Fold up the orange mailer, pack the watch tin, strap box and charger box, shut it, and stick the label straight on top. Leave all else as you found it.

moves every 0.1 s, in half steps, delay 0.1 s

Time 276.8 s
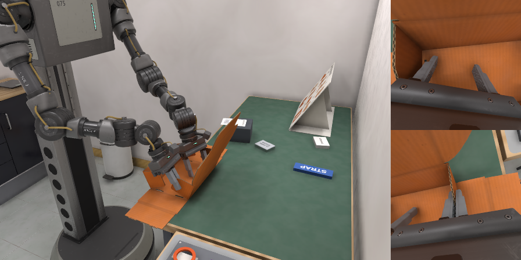C526 R481655455543587478454500411003e382601475 L499664493525593474428500430076e448592570

R499554502
R504550498505498507500
R508540497
R508538497
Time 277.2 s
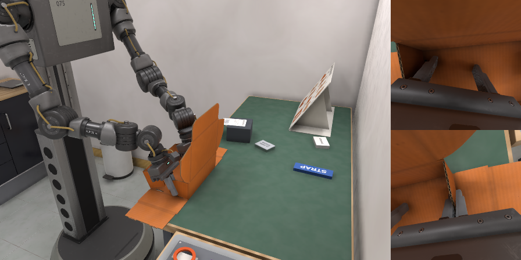C526 R478663457536591481454500411003e383601476 L499664493525593474428500430076e448592570

R510532495
hold
hold
L490498502505498504492
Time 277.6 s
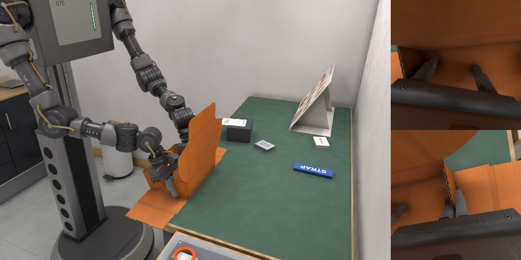C526 R478664457536592482455500411003e384600477 L499664493526593474428500430076e448592570

L482454500505498504488
L483412498
L486404507503500503500
L491418516507514501504
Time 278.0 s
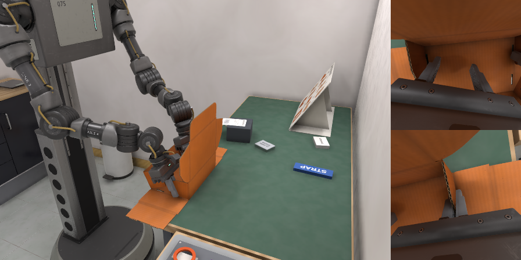C526 R479664457535592482455500411003e384601477 L495654493525594475429500430064e445596574

L497440521513532500514
L507468532523558501500
L512490539531578500520
L513500543535588499500
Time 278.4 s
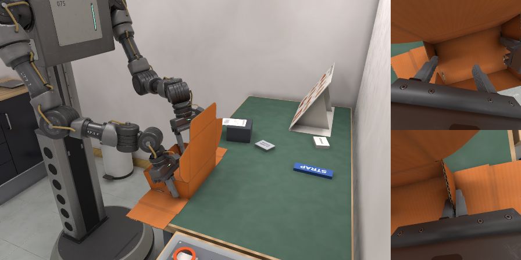C526 R479664457535592482455500411003e384600477 L493640499520596478415506448078e443597574

L513502543535590499510
L513504540535588499500
L514508539534586500500
L514520530529564509500
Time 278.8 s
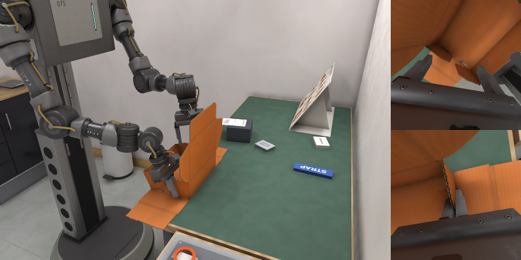C526 R479664457535592482455500411003e384600477 L495640507512599490401513505097e446593570

L511532518523540517500
L510538506512518513500
L510538501505506507482
L510532495502500501500
